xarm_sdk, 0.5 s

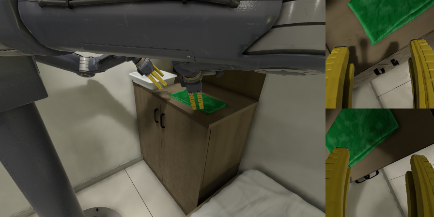R 540 -407 975, 61 8 -79, -69 -44 -58, 84. L 611 -164 979, 58 -34 -74, -68 -70 -21, 83. Camera -66 -660 1260, 71 52 -47, 58 -81 -2
right.set_servo_cartesian([540.5, -406.9, 974.5, -143.9, -12.2, -66.4])
right.set_gripper_position(645)
left.set_servo_cartesian([611.2, -163.6, 979.5, -164.2, -40.0, -54.4])
left.set_gripper_position(644)

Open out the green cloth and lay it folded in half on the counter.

right.set_servo_cartesian([534.3, -406.5, 984.6, -145.9, -12.8, -63.9])
right.set_gripper_position(640)
left.set_servo_cartesian([603.6, -161.9, 989.2, -167.2, -40.4, -49.7])
left.set_gripper_position(639)
